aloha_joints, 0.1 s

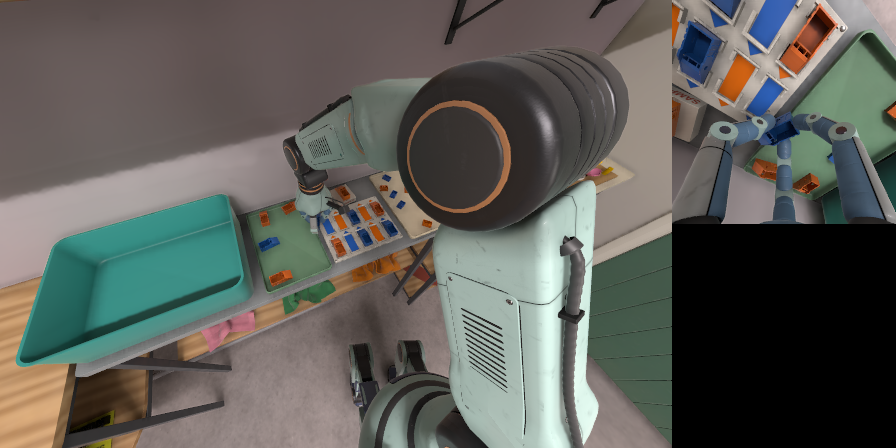R joints -29 23 97 -7 50 -84, 427 243 52, 1 0 -100, -46 89 0, 25, tips 0 -20 147, 17 10 147, -18 11 147. Torso joints 174. Camera 50 206 592, 56 -3 -83, -6 -100 0
[-0.508, 0.399, 1.699, -0.122, 0.874, -1.471, 0.18, 0.000, -0.020, 0.147, 0.017, 0.010, 0.147, -0.018, 0.011, 0.147, 0.174]

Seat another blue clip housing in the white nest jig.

[-0.462, 0.370, 1.753, -0.123, 0.849, -1.802, 0.07, 0.000, -0.015, 0.145, 0.012, 0.007, 0.144, -0.012, 0.006, 0.144, 0.174]
